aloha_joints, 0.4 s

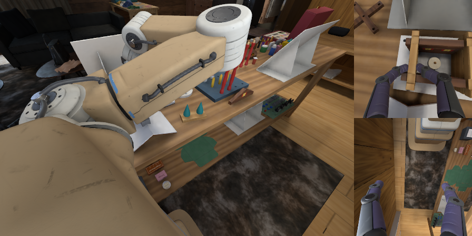R joints 143 19 -107 99 -83 45 76, 367 -177 211, 0 0 -100, 0 100 0, 126, tips 0 -74 146, 0 74 147. L joints 109 -10 87 133 55 1 -34, 208 600 88, -11 52 -85, 99 9 -7, 14, tips 0 14 145, 0 -17 146. Torso joints 348. Base. Head 55 45. Camera 86 67 445, 40 58 -71, 82 -57 0
[1.911, -0.170, 1.520, 2.314, 0.956, 0.013, -0.593, 0.11, 0.000, 0.014, 0.145, 0.000, -0.017, 0.146, 2.502, 0.327, -1.876, 1.732, -1.452, 0.785, 1.327, 1.00, 0.000, -0.074, 0.146, 0.000, 0.074, 0.147, 0.348, 0.000, 0.000, 0.000, 0.961, 0.786]

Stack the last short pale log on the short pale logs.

[1.911, -0.170, 1.520, 2.314, 0.956, 0.012, -0.593, 0.23, 0.000, 0.024, 0.146, 0.000, -0.025, 0.146, 2.502, 0.327, -1.876, 1.732, -1.452, 0.785, 1.327, 1.00, 0.000, -0.074, 0.146, 0.000, 0.074, 0.147, 0.348, 0.000, 0.000, 0.000, 0.960, 0.786]
